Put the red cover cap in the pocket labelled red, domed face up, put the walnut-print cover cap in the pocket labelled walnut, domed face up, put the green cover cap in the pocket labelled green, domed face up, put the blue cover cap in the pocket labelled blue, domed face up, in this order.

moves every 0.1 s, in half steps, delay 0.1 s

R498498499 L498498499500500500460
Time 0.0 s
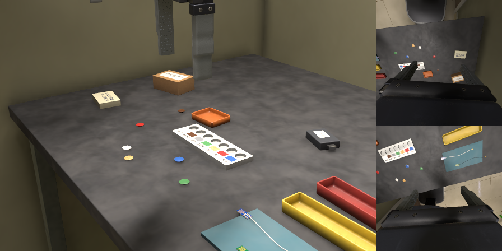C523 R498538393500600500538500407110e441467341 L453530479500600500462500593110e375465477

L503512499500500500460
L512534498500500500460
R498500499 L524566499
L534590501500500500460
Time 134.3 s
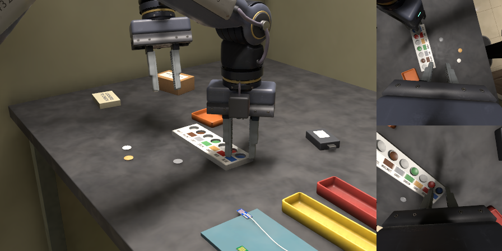C523 R521593437500600500598500480030e468495393 L488571462509591459403499478030e415478478

R493446486
R486436477
R477428465
R472430457
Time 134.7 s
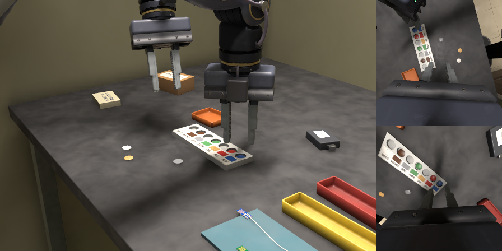C523 R519582434500600500598500480030e464487387 L488571462509591459403499478030e415478478

R468432446
R466438445
R473452455
R483468472
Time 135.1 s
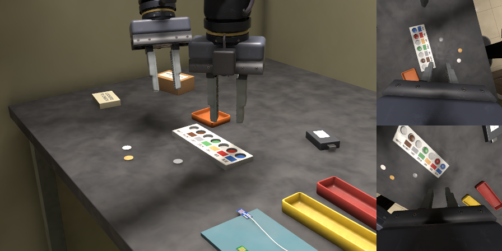C523 R513568423500600500598500480030e457477377 L488571462509591459403499478030e415478478

R491482486
hold
hold
hold
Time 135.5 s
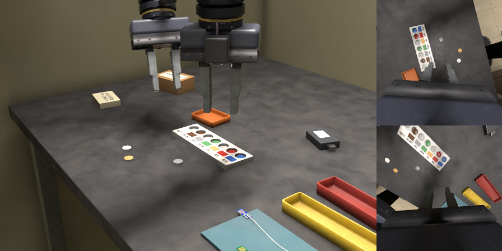C523 R511565421500600500598500480030e455475375 L488571462509591459403499478030e415478478

hold
hold
hold
hold
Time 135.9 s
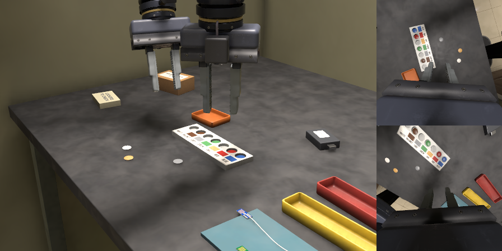C523 R511565421500600500598500480030e455475375 L488571462509591459403499478030e415478478

hold
hold
hold
hold
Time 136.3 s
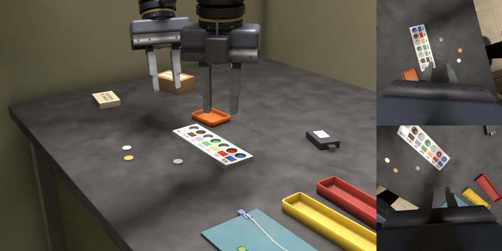C523 R511565421500600500598500480030e455475375 L488571462509591459403499478030e415478478

done
